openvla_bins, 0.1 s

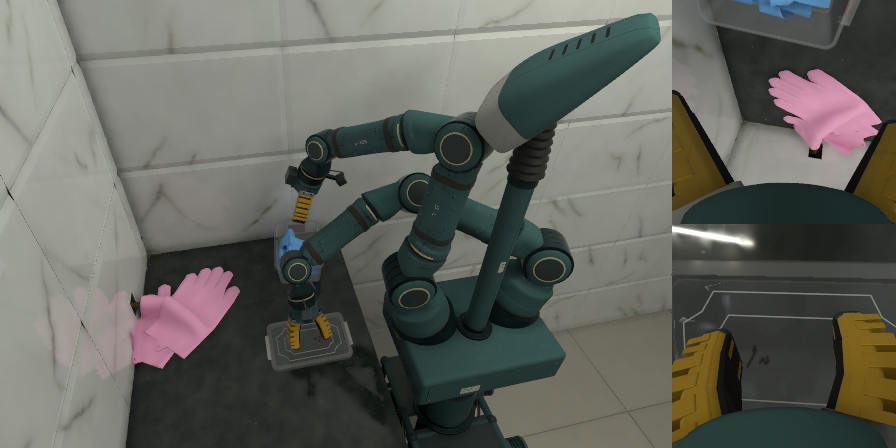R -65 288 1158, 16 95 28, -92 25 -30, 56. L -101 -52 1197, -38 65 66, 9 73 -67, 87. Camera 1003, 1 -76 -65

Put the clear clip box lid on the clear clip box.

135 125 134 128 140 138 161 128 128 128 128 128 128 254
